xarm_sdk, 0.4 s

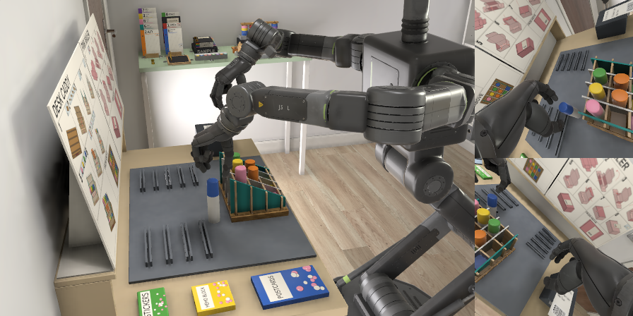R 468 -192 210, 2 0 -100, 99 17 2, 38, tips 15 20 124, 23 73 125, 6 74 126, -10 40 66, -21 39 59. L 562 113 164, 0 0 -100, -71 70 0, 42, tips 14 -18 124, 23 -76 125, 7 -75 126, -10 -40 66, -22 -39 59. Base. Camera 693 1106 676, -17 -88 -44, -98 19 -2
right.set_servo_cartesian([467.9, -192.3, 210.1, 179.0, 0.2, 99.8])
right.set_gripper_position(338)
right.move_thumb(15.1, 20.3, 124.4)
right.move_index(23.4, 73.4, 125.4)
right.move_middle(6.0, 73.6, 125.6)
right.move_ring(-10.3, 40.3, 65.8)
right.move_little(-21.5, 39.1, 59.1)
left.set_servo_cartesian([561.7, 113.0, 163.9, 179.8, 0.2, -134.5])
left.set_gripper_position(376)
left.move_thumb(14.5, -18.1, 124.5)
left.move_index(23.3, -75.7, 125.4)
left.move_middle(6.5, -75.4, 125.6)
left.move_ring(-9.9, -40.2, 65.7)
left.move_little(-21.8, -39.1, 59.2)
base.move(0.0, 0.0, 0.0)

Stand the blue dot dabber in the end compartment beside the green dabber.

right.set_servo_cartesian([456.4, -284.2, 234.4, 179.9, 0.1, 104.4])
right.set_gripper_position(341)
right.move_thumb(15.2, 20.9, 124.4)
right.move_index(23.8, 73.6, 125.5)
right.move_ring(-10.3, 40.4, 65.7)
right.move_little(-21.1, 39.2, 59.3)
left.set_servo_cartesian([569.2, 97.4, 149.2, 180.0, 0.3, -134.4])
left.set_gripper_position(374)
left.move_thumb(14.6, -17.9, 124.5)
left.move_ring(-10.0, -40.3, 65.7)
left.move_little(-21.6, -39.1, 59.3)
base.move(0.0, -0.1, 0.0)
